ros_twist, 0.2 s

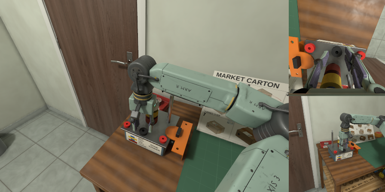R 587 176 127, 0 0 -100, -5 100 0, 48. Base. Head 22 35. Camera 238 33 544, 76 30 -58, 37 -93 0

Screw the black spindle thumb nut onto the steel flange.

twist: {linear: {x: -0.001, y: 0.000, z: -0.039}, angular: {x: 0.00, y: 0.00, z: 0.00}}
gripper: {position: 0.048}
cmd_vel: {linear: {x: 0.000, y: 0.000}, angular: {z: 0.00}}
head: {pan: 0.00, tilt: 0.00}
